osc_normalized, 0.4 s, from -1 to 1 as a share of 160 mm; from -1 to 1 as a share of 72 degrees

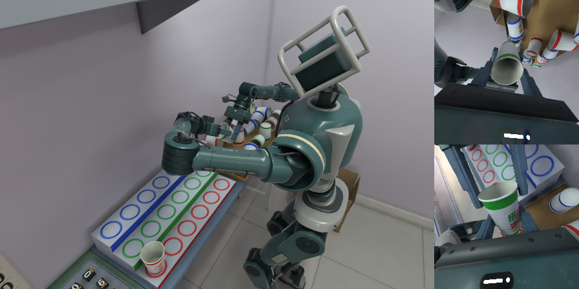R 366 -3 1055, 7 64 -77, 93 -32 -18, 50. L 382 26 1091, -32 -79 -53, 95 -25 -20, 60. Base. Camera -64 815 1703, 41 -69 -60, -86 -51 -1

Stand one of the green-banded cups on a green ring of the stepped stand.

[0.002, 0.001, 0.000, 0.000, 0.000, 0.000, -0.35, 0.000, 0.000, 0.000, 0.000, 0.000, 0.000, -0.06, 0.000, 0.000, 0.000]
